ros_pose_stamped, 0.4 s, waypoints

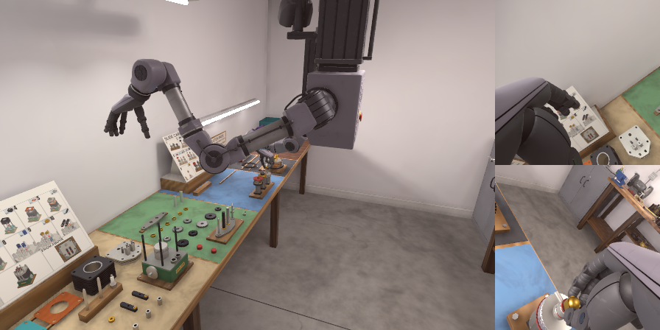R 434 -511 950, 0 0 -100, -87 -49 0, 9, tips 15 35 123, 22 62 125, 5 57 125, -12 43 56, -28 40 51. L 592 425 1370, 0 0 -100, -100 0 0, 96, tips 15 12 123, 26 -105 124, 5 -106 125, -16 -106 122, -40 -102 103. Base. Camera -123 1181 1618, 35 -87 -35, -93 -38 0
right_pose: {position: {x: 0.4336, y: -0.5106, z: 0.9501}, orientation: {x: -0.862, y: 0.507, z: 0.002, w: 0.000}}
right_gripper: {position: 0.0090}
right_thumb: {thumb_x: 0.0153, thumb_y: 0.0354, thumb_z: 0.1234}
right_index: {index_x: 0.0218, index_y: 0.0617, index_z: 0.1250}
right_middle: {middle_x: 0.0050, middle_y: 0.0570, middle_z: 0.1248}
right_ring: {ring_x: -0.0118, ring_y: 0.0431, ring_z: 0.0556}
right_little: {little_x: -0.0277, little_y: 0.0401, little_z: 0.0510}
left_pose: {position: {x: 0.5925, y: 0.4245, z: 1.3700}, orientation: {x: -0.707, y: 0.707, z: 0.000, w: 0.000}}
left_gripper: {position: 0.0960}
left_thumb: {thumb_x: 0.0150, thumb_y: 0.0120, thumb_z: 0.1231}
left_index: {index_x: 0.0259, index_y: -0.1054, index_z: 0.1244}
left_middle: {middle_x: 0.0050, middle_y: -0.1062, middle_z: 0.1253}
left_ring: {ring_x: -0.0161, ring_y: -0.1063, ring_z: 0.1217}
left_little: {little_x: -0.0397, little_y: -0.1020, little_z: 0.1032}
base: {forward: 0.0000, left: 0.0000, turn_left: 0.000}

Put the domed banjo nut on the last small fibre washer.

right_pose: {position: {x: 0.4345, y: -0.5115, z: 0.9501}, orientation: {x: -0.852, y: 0.524, z: 0.001, w: 0.002}}
right_gripper: {position: 0.0112}
right_thumb: {thumb_x: 0.0151, thumb_y: 0.0339, thumb_z: 0.1236}
right_index: {index_x: 0.0218, index_y: 0.0627, index_z: 0.1250}
right_middle: {middle_x: 0.0050, middle_y: 0.0580, middle_z: 0.1248}
right_ring: {ring_x: -0.0117, ring_y: 0.0432, ring_z: 0.0555}
right_little: {little_x: -0.0275, little_y: 0.0402, little_z: 0.0510}
base: {forward: 0.0002, left: -0.0002, turn_left: 0.000}
